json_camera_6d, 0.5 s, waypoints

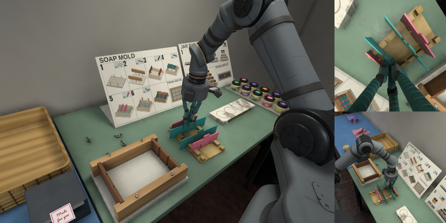R 90 50 796, -8 82 57, 56 51 -66, 9. Base. Camera 539, 8 -82 -57
{"arm": {"position": [0.090, 0.050, 0.796], "rotation": [0.827, -0.261, 0.498, 0.556, 0.509, -0.657], "gripper": 0.009}, "base": [0.000, 0.000, 0.000]}

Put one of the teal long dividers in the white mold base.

{"arm": {"position": [0.090, -0.020, 0.738], "rotation": [0.827, -0.261, 0.498, 0.556, 0.510, -0.656], "gripper": 0.000}, "base": [0.000, 0.000, 0.000]}
